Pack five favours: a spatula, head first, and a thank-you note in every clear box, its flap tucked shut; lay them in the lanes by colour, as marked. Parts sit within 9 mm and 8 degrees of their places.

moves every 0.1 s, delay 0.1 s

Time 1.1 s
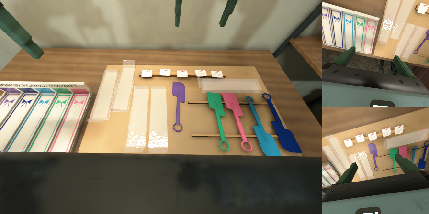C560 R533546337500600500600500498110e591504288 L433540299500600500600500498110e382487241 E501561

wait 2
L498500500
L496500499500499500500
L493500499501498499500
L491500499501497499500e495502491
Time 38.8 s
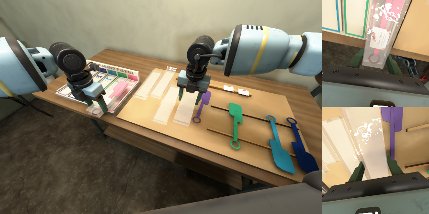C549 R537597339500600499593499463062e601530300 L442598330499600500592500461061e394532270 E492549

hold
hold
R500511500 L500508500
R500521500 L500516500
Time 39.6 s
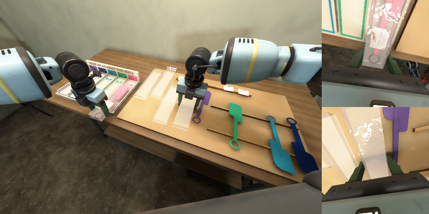C549 R537607339500600499593499462062e601535300 L442605330500600500592500461061e393536271 E492549

hold
R500501500500500500500
hold
hold
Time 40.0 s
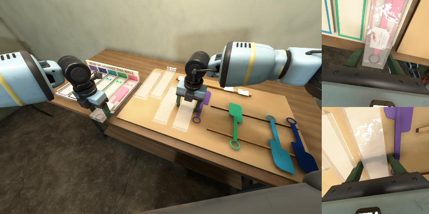C549 R537609340500600500593500463074e601536301 L442607330500600500592500461071e393537271 E492549

hold
R500492499 L497499491496500502500
R500485499 L493499483493500503500
R500478500e501485499 L492499480491500504500e499496499
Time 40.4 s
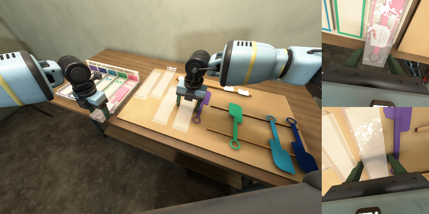C549 R537607339500600500593500463074e601535300 L441607327498600496592501461071e393536271 E492549

R500476500 L492499480491500504500e500496500
R500478500 L493499481491500503500e499497499
R500485500500500500460 L493499483492499503464e499498499
R500491501 L496499490
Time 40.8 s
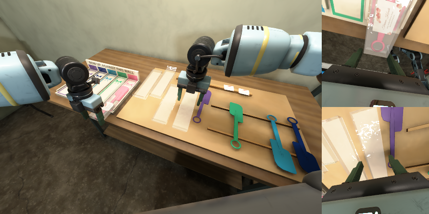C549 R537597339500600500593500463074e602529299 L437605319493598484592501461071e393534270 E492549

R500498500
hold
R500500500
hold
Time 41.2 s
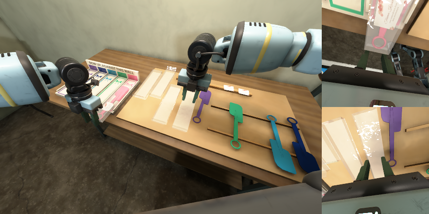C549 R537595339500600500593500463034e602528299 L437605317491598482592501462035e392534269 E492549

R502500499500502500500
R511500496500510500500 L501500504
R521500492500519500500 L503500508
R530501489500526500500 L506500514503500499500
R534501488499530501500 L508501518506501497500
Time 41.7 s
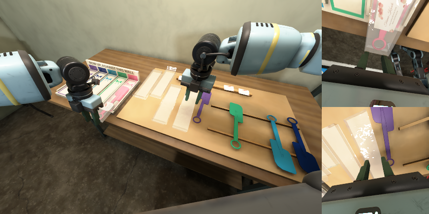C549 R542595337500600500587500450034e606528297 L437605319491598482592501462035e394534271 E492549

R534500487499532501500 L508501521508500496500
R535500487500532500500e529496480 L508501521509500497500
R535500487500532499500 L508500519508500497500
R534500487500531500500 L507500515506500497500
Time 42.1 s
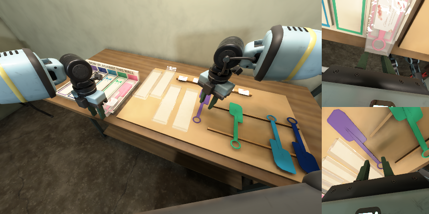C549 R558596332500600500550500414034e622528287 L441606328496600493592501462035e396536273 E492549

R535501487499531500500 L504502511505500498500
R535500487499532500500 L503500509504500499500
R535501487500532500500 L500495500
R535501487500532500500 L497489493501500500500
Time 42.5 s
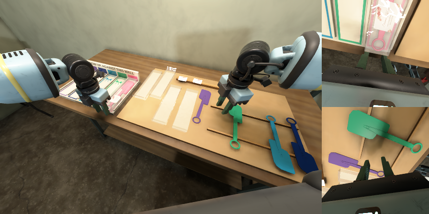C549 R571596326500600499511499401034e631530279 L443607333499600499592501461035e396537273 E492549

R535500487500532500500 L496479491
R534500487500531500500e520506472 L498473494
R535501487499531500500e519507471 L499475497
R535500487499532500500e517508471 L499482498
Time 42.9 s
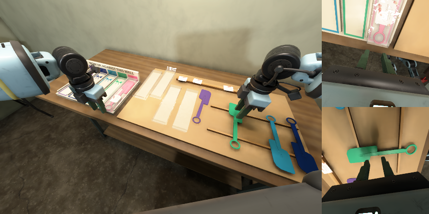C549 R586597321499600500465500406034e641534267 L442599330499600501592501462035e393533270 E492549

R535501487500532499500 L500491499
R534500487500531499500 L500497499
R535500487500531500500
R535500488500531500500 L500500500
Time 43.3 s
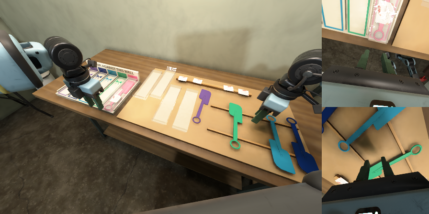C549 R601597315500600500426500433034e648538254 L442594329499600500592501462035e393531270 E492549

R535500487500532500500
R534501487499532500500
R535501487499531500500
R535500487500531500500
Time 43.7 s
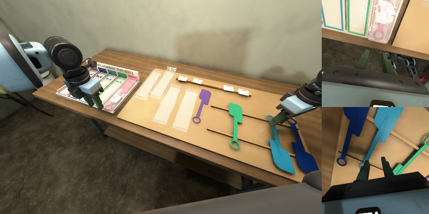C549 R615597309499600500403499474034e652543242 L442594329499600500592501462035e393531270 E492549

R535500487500531500500
R534500487500531499500
R530501489500527499500
R523501492500521500500
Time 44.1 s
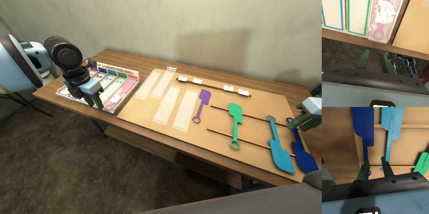C549 R630597304499600500402499520034e654548231 L442594329499600500592501462035e393531270 E492549

R513500495499512500500
hold
R500500500
hold
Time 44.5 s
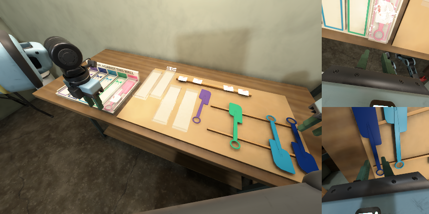C549 R637597301500600499408500540034e654549227 L442594329499600500592501462035e393531270 E492549

R500502500500500500496
R500510500
R499519501500500500496
R499523501e500503498
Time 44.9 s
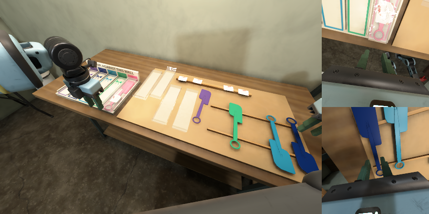C549 R637599301500600499408500539030e654549227 L442594329499600500592501462035e393531270 E492549

R499521501501499500500e500504499 Le500496500
R500514500
R500506500500500500482
hold
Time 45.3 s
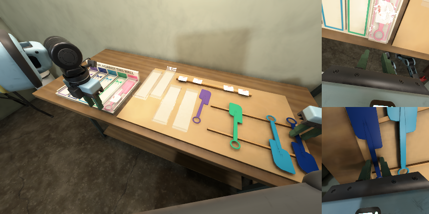C549 R636607302500600500408500539026e654550227 L442594329499600500592501462035e393530269 E492549

hold
R500501500
R500499500
R500489500
R498478500500498500500
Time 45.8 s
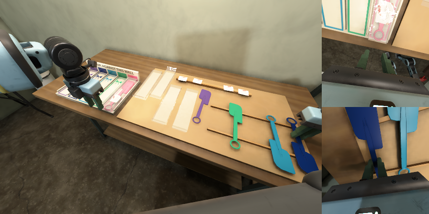C549 R636607302500600499408500539013e654549227 L442594329499600500592501462035e393530269 E492549

R488474499500489500500
R477477498500479500500
R469487497500472500500
R466496497500469500500
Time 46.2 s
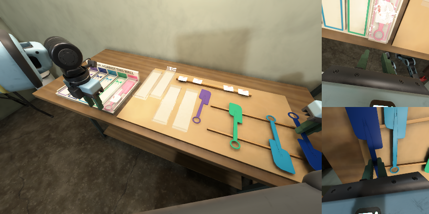C549 R630597301500600500402500519013e654548229 L442594329499600500592501462035e393530270 E492549

R466500497500469500500
R466500497500469501500
R466500497500469501500
R466500497500469500500
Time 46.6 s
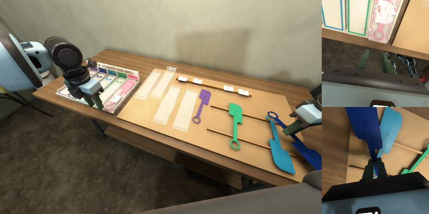C549 R617597300500600500402500478013e654546232 L442594329499600500592501462035e393530270 E492549

R465500497500469500500
R465500498500469500500
R466500498500469500500
R466500497500469500500
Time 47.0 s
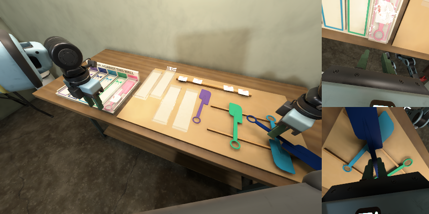C549 R602597299500600500423500436013e652544240 L442594329499600500592501462035e393530270 E492549

R466500497500469500500
R466499497500469501500
R466500497499469501500
R466500497500469500500
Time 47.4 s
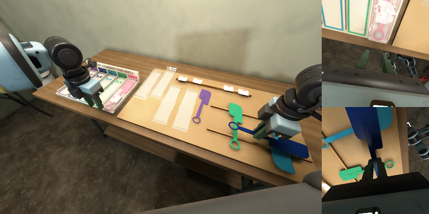C549 R588597298500600500460500408013e649541251 L442594329499600500592501462035e393530270 E492549

R465500498500469500500
R465500498500469500500
R466500497500469500500
R466500497500469500500
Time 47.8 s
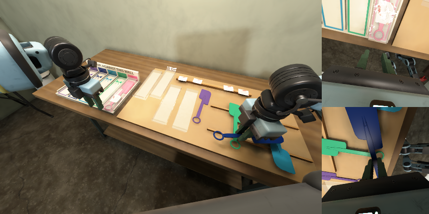C549 R573597296500600499505499400013e643538265 L442594329499600500592501462035e393530270 E492549

R466500497500469500500e475472529 Le500499500
R466500497500469500500e472471529
R466498497500470500500e473481527
R466500496500469501500e471492526
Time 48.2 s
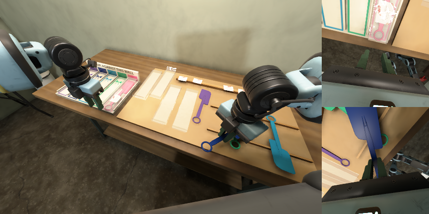C549 R558597295501600500550499413013e632530278 L442594329499600500592501462035e393530269 E492549

R466500498500469501500
R466500497500470500500
R470500497500473500500
R476500498500478500500
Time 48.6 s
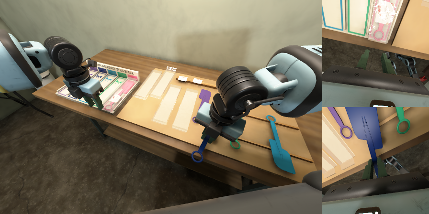C549 R544596294500600499583499444013e619528289 L442594329499600500592501462035e393529269 E492549

R487500499500488501500
R495500499500496501500
R500500500
hold
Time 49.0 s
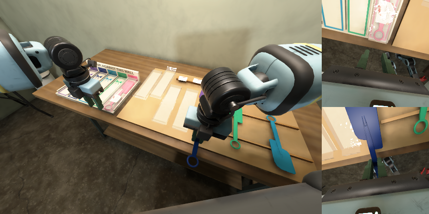C549 R537596293500600499593500463013e613528293 L442594329499600500592501462035e393529269 E492549

R499500499
R491501492
R481502484
R470503475e464493516
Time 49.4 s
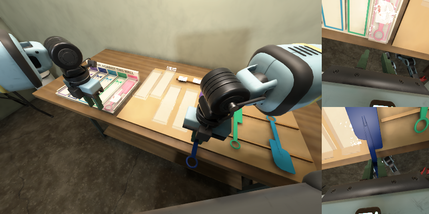C549 R535597292500600499593500463013e611528294 L442594329499600500592501462035e393530269 E492549

R462503469
R458503465
R459505466
R466513471
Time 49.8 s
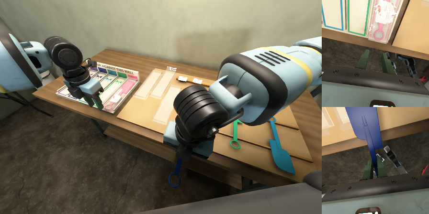C549 R521598280500600500593500463013e592526302 L442594329499600500592501462035e393530269 E492549

R475521479e460511507
R490522496e483509503
R502518513500500500500e505510502
R510510525e519507499
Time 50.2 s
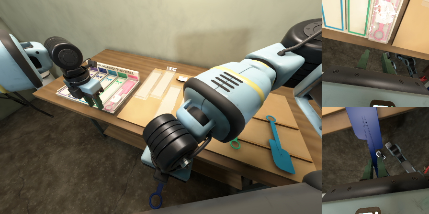C549 R510605272500600500593499463013e576529305 L442594329499600500592501462035e393530270 E492549

R513504532
R515501537
R516501539
R514501534
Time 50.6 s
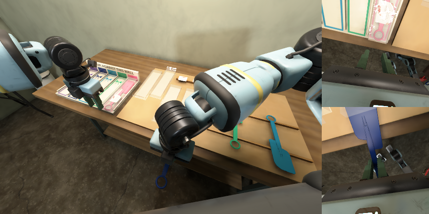C549 R515608284500600499593500463013e586531304 L442594329499600500592501462035e393530269 E492549

R510501526
R506502515502500499500
R503503507503500499514
hold
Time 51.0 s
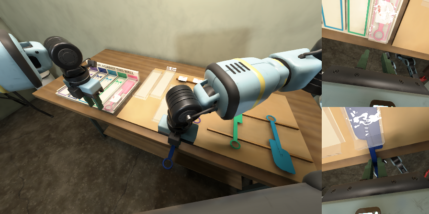C549 R520609296501600500593499463013e593532303 L442594329499600500592501462035e393530269 E492549

hold
hold
hold
hold
R500488500e500490498 Le500500500
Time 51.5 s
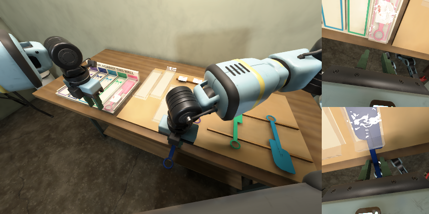C549 R520609296501600502593500463027e593532303 L442594329499600500592501462035e393530269 E492549

R502476501500501500500e503484496
R510469508500505500500e514481492
R521470515500510500505
R533481524500516500500
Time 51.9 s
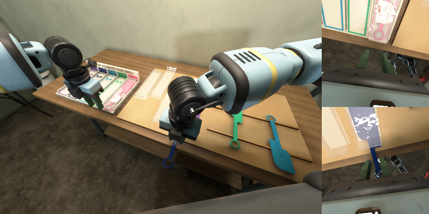C549 R522601298501600502592500460027e595527301 L442594329499600500592501462035e393529269 E492549

R541494529500520500500
R544501532500522500500
R544502532500522500505e534505482
R544502532500521500500e530504482
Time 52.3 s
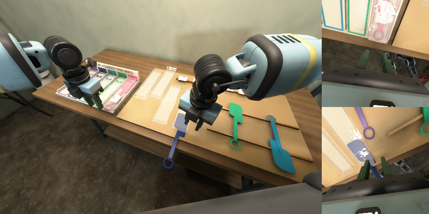C549 R537596309501600502577500437032e611526294 L442594329499600500592501462035e393529269 E492549

R544501532500521500503e527503482
R544501532500521500500
R544501532500522500503
R544502531500522500500
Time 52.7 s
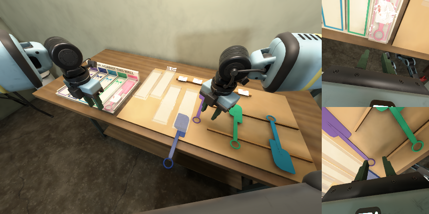C549 R559597324501600501550500413043e625529285 L442594329499600500592501462035e393529269 E492549

R544502531500521500503
R544501532500521500500
R543501532500521500503e505500495
R543501532500521500500
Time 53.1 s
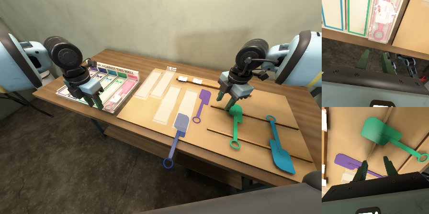C549 R575598336501600500524500403046e629532282 L442594329499600500592501462035e393529269 E492549

R543500532501521500503
R544501532501522500500
R543502531500522500503
R542502531500521500500
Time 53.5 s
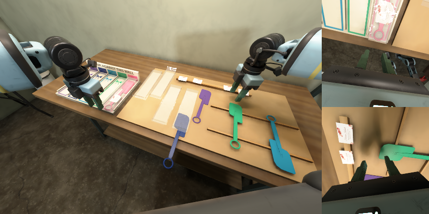C549 R594598350501600500492500400052e629533282 L442594329499600500592501462035e393529269 E492549

R540501529500519500500
R532501524501516500500
R522501517501511500500
R511500509501505500500
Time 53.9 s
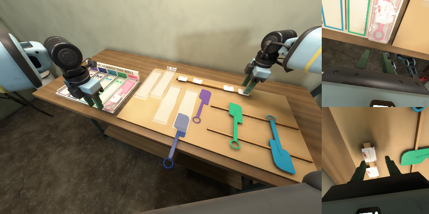C549 R611599362500600499464499407055e624535286 L442594329499600500592501462035e393529269 E492549

hold
R500500500500500499500
hold
R499501500500500500497
